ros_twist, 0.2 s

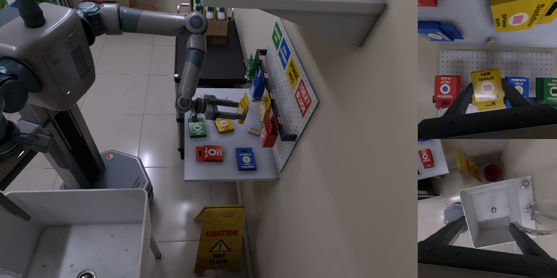R 387 -463 406, 0 0 -100, 0 -100 0, 128. L 760 199 166, 93 34 -16, -37 92 -17, 78. Base. Camera 803 -638 974, -13 61 -78, 96 28 7

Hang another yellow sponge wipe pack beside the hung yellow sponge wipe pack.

right_twist: {linear: {x: 0.001, y: -0.002, z: 0.000}, angular: {x: 0.00, y: 0.00, z: 0.00}}
right_gripper: {position: 0.128}
left_twist: {linear: {x: 0.051, y: -0.032, z: 0.068}, angular: {x: 0.49, y: -0.20, z: -0.03}}
left_gripper: {position: 0.075}
cmd_vel: {linear: {x: 0.000, y: 0.000}, angular: {z: 0.00}}
